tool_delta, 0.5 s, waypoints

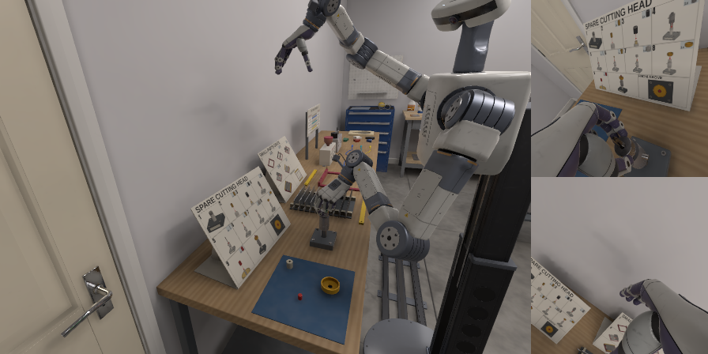R 101 -18 976, 0 100 0, -93 0 37, 96, tips 15 -12 123, 21 106 124, 4 106 125, -13 107 122, -28 104 102. L 201 488 855, -7 99 16, 91 0 40, 23, tips 15 -26 125, 23 -65 125, 6 -64 125, -10 -40 66, -21 -39 59. Camera 630, -2 37 93, 100 5 0

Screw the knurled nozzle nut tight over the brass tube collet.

R499500500 L500500500496500524483t503473491i499513496m499511495r500500494l501499495
